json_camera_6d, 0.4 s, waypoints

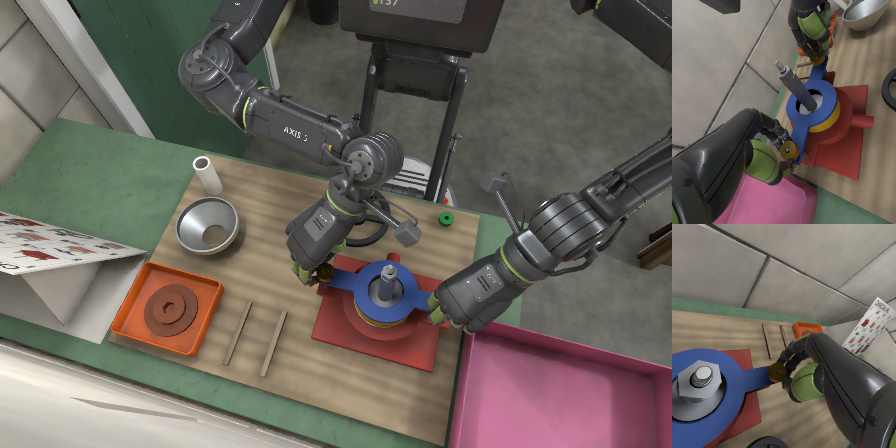R -22 71 691, 4 45 89, -82 52 -23, 1, tips 6 44 120, 24 67 125, 6 53 123, -10 42 57, -21 41 52. L 176 128 652, 4 47 88, 88 -43 19, 17, tips 15 -28 124, 23 -63 126, 6 -57 124, -11 -43 56, -22 -42 51. Base. Camera 787, -3 -46 -89
{"right": {"position": [-0.022, 0.071, 0.691], "rotation": [0.565, 0.725, -0.395, -0.824, 0.519, -0.227], "gripper": 0.001, "thumb": [0.006, 0.044, 0.120], "index": [0.024, 0.067, 0.125], "middle": [0.006, 0.053, 0.123], "ring": [-0.010, 0.042, 0.057], "little": [-0.021, 0.041, 0.052]}, "left": {"position": [0.176, 0.128, 0.652], "rotation": [-0.464, -0.775, 0.428, 0.885, -0.426, 0.189], "gripper": 0.017, "thumb": [0.015, -0.028, 0.124], "index": [0.023, -0.063, 0.126], "middle": [0.006, -0.057, 0.124], "ring": [-0.011, -0.043, 0.056], "little": [-0.022, -0.042, 0.051]}, "base": [0.000, 0.000, 0.000]}

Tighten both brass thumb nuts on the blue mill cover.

{"right": {"position": [-0.015, 0.074, 0.685], "rotation": [0.584, 0.706, -0.400, -0.810, 0.535, -0.238], "gripper": 0.049, "thumb": [0.016, 0.016, 0.125], "index": [0.024, 0.076, 0.125], "middle": [0.006, 0.080, 0.124], "ring": [-0.010, 0.041, 0.064], "little": [-0.020, 0.039, 0.059]}, "left": {"position": [0.176, 0.127, 0.653], "rotation": [-0.455, -0.780, 0.429, 0.889, -0.419, 0.181], "gripper": 0.002, "thumb": [0.010, -0.058, 0.112], "index": [0.020, -0.042, 0.118], "middle": [0.006, -0.050, 0.121], "ring": [-0.011, -0.044, 0.055], "little": [-0.022, -0.042, 0.051]}, "base": [0.000, 0.000, 0.001]}
